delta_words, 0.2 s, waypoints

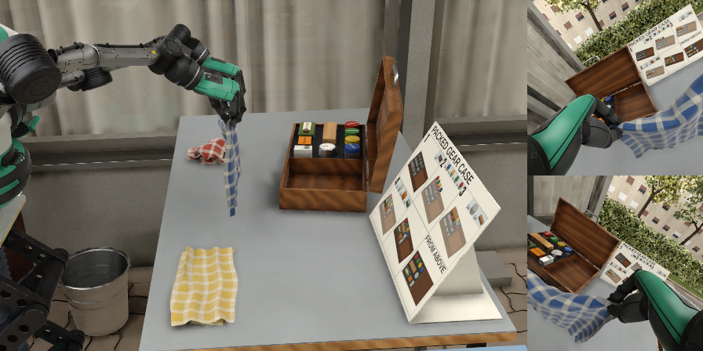R -90 574 1395, 17 97 15, 98 -18 5, 0, tips 14 37 126, 23 48 125, 7 48 125, -10 43 56, -22 42 51. L -97 618 1609, 18 98 -13, -98 17 -9, 0, tips 14 -39 125, 25 -48 125, 6 -49 125, -10 -43 56, -22 -42 51. Base. Camera 1702, -1 46 89, 100 3 0

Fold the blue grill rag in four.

Rt503520493i498492497m499493496r500500500l500500500 L right 0 open 1t503483494i497508497m499507496r500500500l500500500 B500500500
